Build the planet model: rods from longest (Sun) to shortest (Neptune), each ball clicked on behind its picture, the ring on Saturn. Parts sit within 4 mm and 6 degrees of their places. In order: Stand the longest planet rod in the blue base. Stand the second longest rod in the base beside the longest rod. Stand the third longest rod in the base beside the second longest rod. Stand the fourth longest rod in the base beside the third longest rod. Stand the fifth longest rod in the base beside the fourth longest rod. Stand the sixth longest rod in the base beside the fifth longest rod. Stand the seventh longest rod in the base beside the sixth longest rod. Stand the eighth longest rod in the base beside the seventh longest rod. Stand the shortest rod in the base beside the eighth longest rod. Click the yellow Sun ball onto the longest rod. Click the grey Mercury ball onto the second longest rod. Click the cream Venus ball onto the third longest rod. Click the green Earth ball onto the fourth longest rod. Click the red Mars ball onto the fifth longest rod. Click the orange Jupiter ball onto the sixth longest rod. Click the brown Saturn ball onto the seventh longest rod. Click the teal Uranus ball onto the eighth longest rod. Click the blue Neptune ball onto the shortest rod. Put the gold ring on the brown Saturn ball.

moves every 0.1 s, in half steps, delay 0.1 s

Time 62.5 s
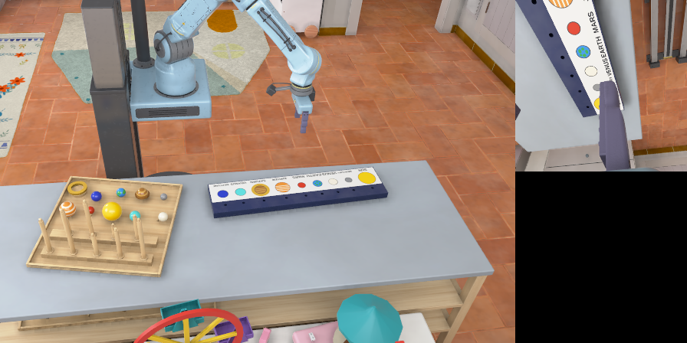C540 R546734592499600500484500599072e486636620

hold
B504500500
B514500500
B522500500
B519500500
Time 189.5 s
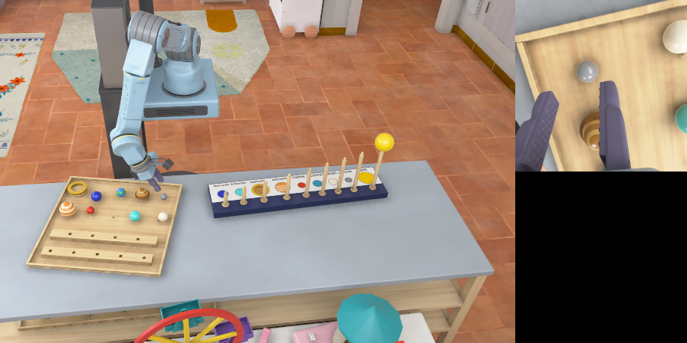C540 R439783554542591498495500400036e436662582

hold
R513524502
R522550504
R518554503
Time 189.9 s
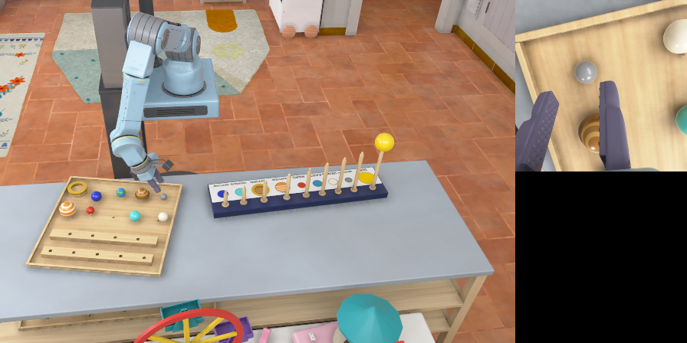C540 R440787555542591498495500400036e436666580

R508544503
R502528506
R501516507
R500506506
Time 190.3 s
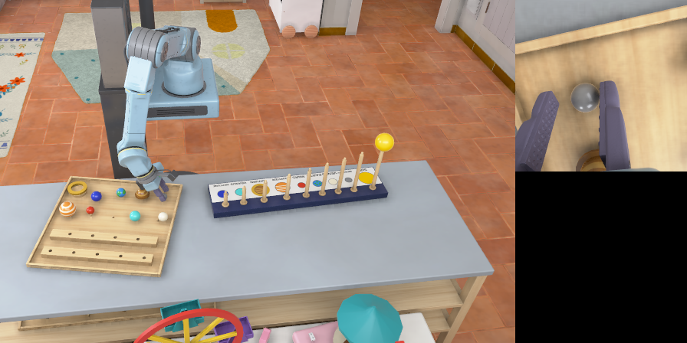C540 R442795556542591498495500400036e435671577

R500502503
hold
R500500500500500500464
hold
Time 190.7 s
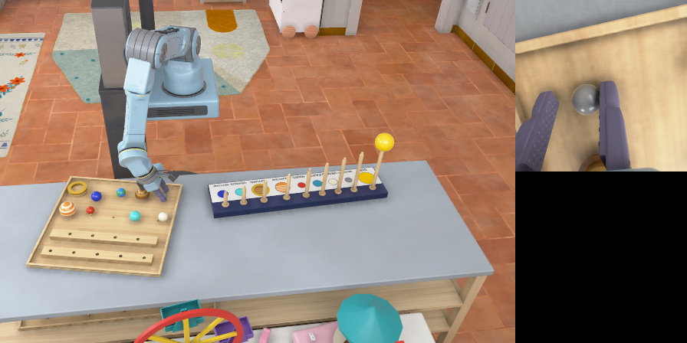C540 R442795556542591498495500400034e435671577

hold
hold
hold
hold
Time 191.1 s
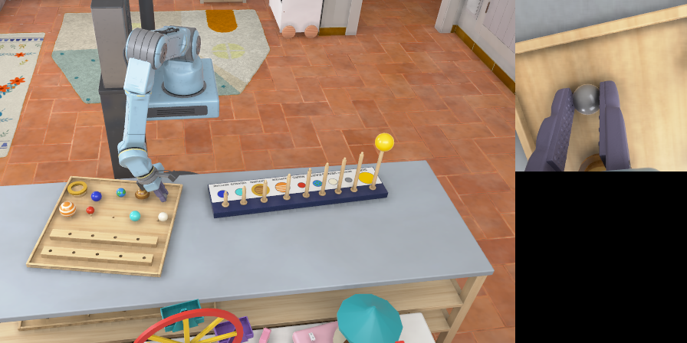C540 R442795556542591498495500400021e435671577

hold
hold
R500482500
R504462502
R527448503
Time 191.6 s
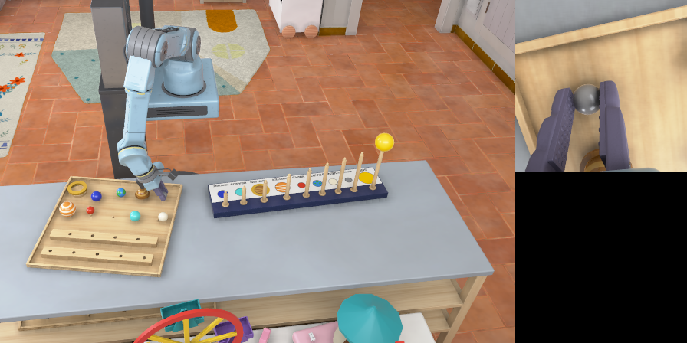C540 R443791556542591498495500400021e436668579

R554444503
R578450506
R593460509
R600466508
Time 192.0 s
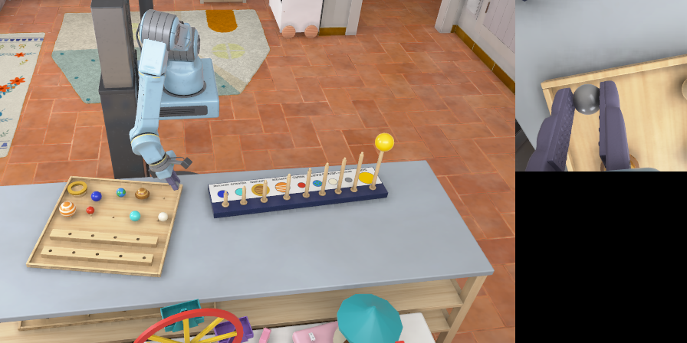C540 R455782557542591498495500400021e444660583

R603468508e561470524
R604470510
R603470508
R603470508
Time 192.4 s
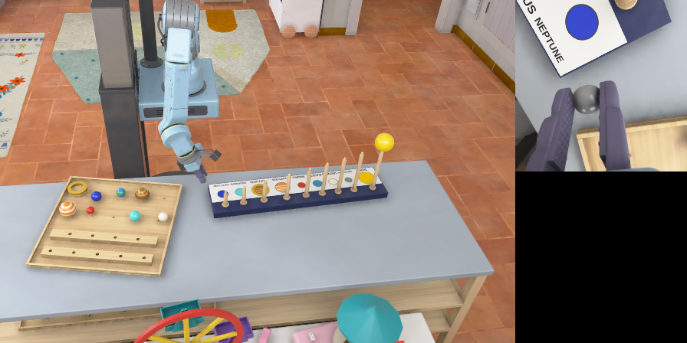C540 R480774560542591498495500400021e462651590

R601470509
R603468508
R604468510499500498500
R603470508
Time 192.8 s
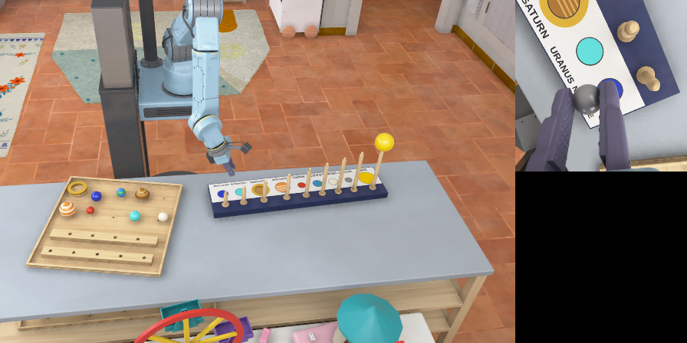C540 R503767562542591498495500400021e477647598

R600470508
R600470508
R600470508
R600470508
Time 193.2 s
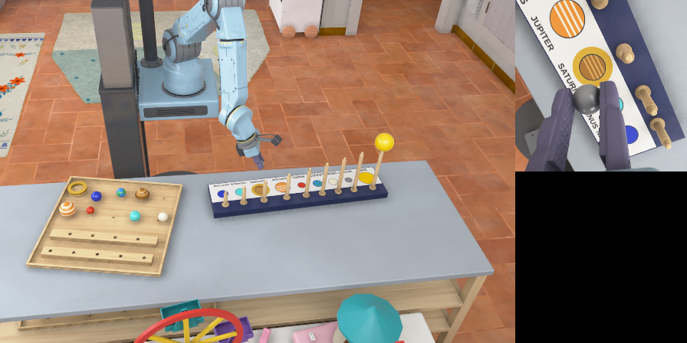C540 R525761564542591498495500400021e490646607

R603470511e550502539
R604470510
R601470509
R604470510
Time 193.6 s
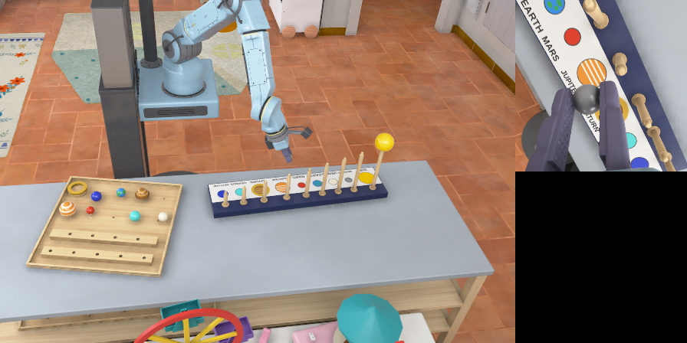C540 R547754566542591498495500400021e502647616

R603470508
R603470508
R601470509500500497500
R603470511
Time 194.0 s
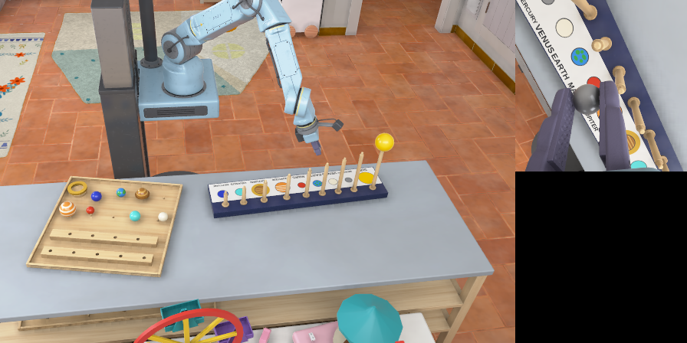C540 R566749568542591498495500400021e511650622

R601470509
R600476511
R590488509
R571504505
